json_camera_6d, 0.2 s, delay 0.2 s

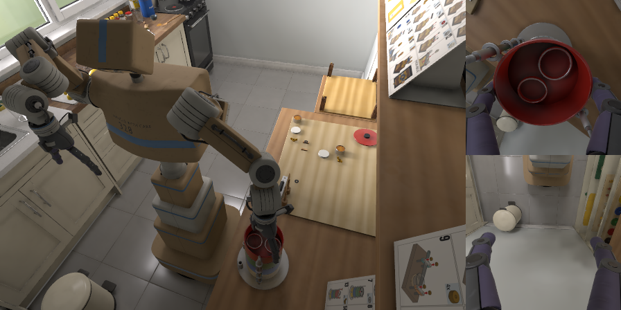R -461 32 778, 7 67 74, 94 21 -28, 126, tips 0 -74 146, 0 74 147. L 93 256 793, 7 67 74, 43 65 -63, 120, tips 0 68 147, 0 -68 148. Base. Camera 957, -7 -67 -74
{"right": {"position": [-0.461, 0.032, 0.778], "rotation": [0.340, -0.714, 0.611, 0.938, 0.211, -0.275], "gripper": 0.126, "thumb": [0.000, -0.074, 0.146], "index": [0.000, 0.074, 0.147]}, "left": {"position": [0.093, 0.256, 0.793], "rotation": [0.900, -0.365, 0.240, 0.431, 0.650, -0.626], "gripper": 0.120, "thumb": [0.000, 0.068, 0.147], "index": [0.000, -0.068, 0.148]}, "base": [0.000, 0.000, 0.000]}

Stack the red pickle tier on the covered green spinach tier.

{"right": {"position": [-0.461, 0.032, 0.778], "rotation": [0.340, -0.715, 0.611, 0.938, 0.211, -0.275], "gripper": 0.126, "thumb": [0.000, -0.074, 0.146], "index": [0.000, 0.074, 0.147]}, "left": {"position": [0.093, 0.252, 0.788], "rotation": [0.900, -0.365, 0.240, 0.430, 0.650, -0.626], "gripper": 0.126, "thumb": [0.000, 0.074, 0.146], "index": [0.000, -0.073, 0.148]}, "base": [0.000, 0.000, 0.000]}
